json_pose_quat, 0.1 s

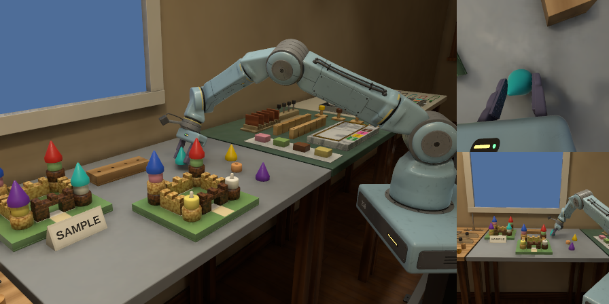R 718 -236 36, 38 33 -86, 64 -76 -1, 41. Camera 609 892 439, -4 -94 -33, -100 4 1
{"arm": {"position": [0.718, -0.236, 0.036], "rotation": [0.096, -0.907, -0.329, -0.245], "gripper": 0.041}}

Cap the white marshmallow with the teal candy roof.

{"arm": {"position": [0.698, -0.206, 0.059], "rotation": [0.093, -0.906, -0.334, -0.243], "gripper": 0.036}}
